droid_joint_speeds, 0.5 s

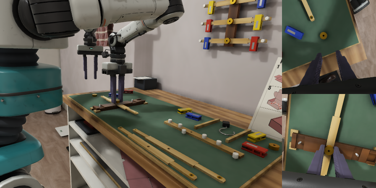R joints 102 20 -111 103 -82 71 -1, 414 -55 47, 0 0 -100, 98 -17 0, 25. L joints 112 41 -115 100 105 -78 115, 469 209 112, 0 1 -100, -88 47 0, 38. Torso joints 340. Base. Camera -180 -663 279, 76 61 -23, 63 -78 4

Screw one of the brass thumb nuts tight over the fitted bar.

[0.08, -0.03, -0.09, 0.01, 0.06, -0.08, 2.09, 1.00, 0.00, 0.00, 0.00, 0.00, 0.00, 0.00, 0.00, 0.70, 0.000, 0.000, 0.000, 0.000]
